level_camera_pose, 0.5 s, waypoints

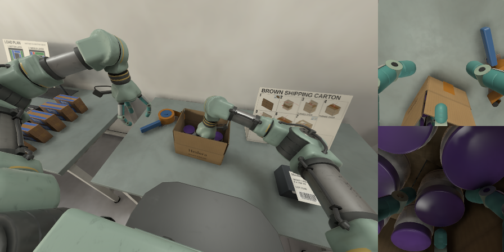R 62 520 379, -16 99 -2, -27 -6 -96, 69, tips 0 -43 146, 37 21 146, -37 20 146. L -217 337 392, 0 100 1, -67 0 74, 70, tips 0 43 147, 38 -21 146, -37 -21 146. Base. Head 14 45. Camera 591, 0 71 70, 100 0 0
R516630345484599498473494404069t500500500i500500500m500500500 L446584348500600501433500574070t500500500i500500500m500500500 B500500500 E500500

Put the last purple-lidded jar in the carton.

R517613345485599499473494404070t500499500i500501500m499501500 L446584348500600501432500574071
